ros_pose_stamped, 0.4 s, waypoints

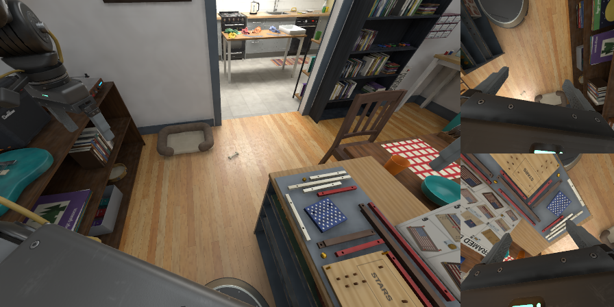R 454 -366 387, 0 0 -100, 0 100 0, 110. L 338 466 375, 0 0 -100, 0 100 0, 110. Base. Head 17 46. Camera 130 25 639, 66 21 -72, 30 -95 0
right_pose: {position: {x: 0.4539, y: -0.3662, z: 0.3875}, orientation: {x: 0.000, y: -1.000, z: 0.000, w: 0.002}}
right_gripper: {position: 0.1100}
left_pose: {position: {x: 0.3383, y: 0.4661, z: 0.3748}, orientation: {x: 0.000, y: -1.000, z: 0.000, w: 0.002}}
left_gripper: {position: 0.1100}
base: {forward: 0.0000, left: 0.0000, turn_left: 0.000}
head: {pan: 0.304, tilt: 0.808}

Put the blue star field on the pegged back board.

right_pose: {position: {x: 0.4508, y: -0.3670, z: 0.3881}, orientation: {x: 0.000, y: -1.000, z: 0.000, w: 0.000}}
left_pose: {position: {x: 0.3358, y: 0.4649, z: 0.3752}, orientation: {x: 0.000, y: -1.000, z: 0.000, w: 0.000}}
base: {forward: -0.0006, left: 0.0000, turn_left: -0.081}
